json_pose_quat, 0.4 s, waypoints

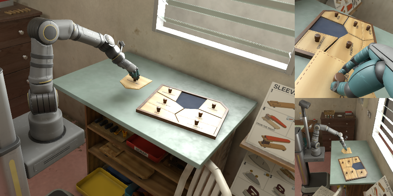R 492 -109 954, 44 -1 -90, -6 -100 -1, 5, tips 13 27 104, 13 53 105, 5 37 53. Base. Camera -486 -850 1588, 71 48 -52, 59 -80 8
{"arm": {"position": [0.492, -0.109, 0.954], "rotation": [0.001, -0.973, 0.029, -0.227], "gripper": 0.005, "thumb": [0.013, 0.027, 0.104], "index": [0.013, 0.053, 0.105], "middle": [0.005, 0.037, 0.053]}, "base": [0.000, 0.000, 0.000]}

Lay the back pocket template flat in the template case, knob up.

{"arm": {"position": [0.580, -0.277, 0.954], "rotation": [0.005, -0.969, 0.000, -0.246], "gripper": 0.000, "thumb": [0.014, 0.035, 0.102], "index": [0.014, 0.044, 0.103]}}
